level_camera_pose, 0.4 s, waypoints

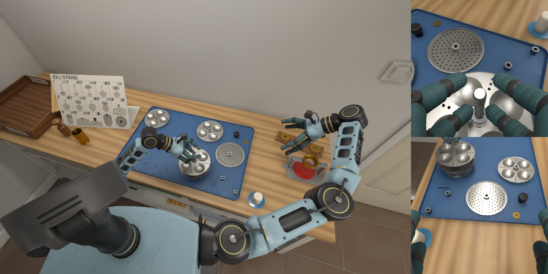R 296 637 469, -74 65 17, 23 0 97, 112, tips 19 -66 131, 19 66 131, -19 66 131, -19 -66 131. L -72 747 466, 75 66 6, 8 0 -100, 24, tips 19 20 131, 19 -20 131, -19 -14 130, -19 14 130. Base. Camera 892, -3 80 60, 100 4 0
R574659367426565517523500597112t500500500i500500500m500500500r500500500 L482687367575566506508500400024t500500500i500500500m500500500r500500500 B500500500

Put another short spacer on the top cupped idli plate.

L482692367575566506508500400025t500500501m500517492r500483492
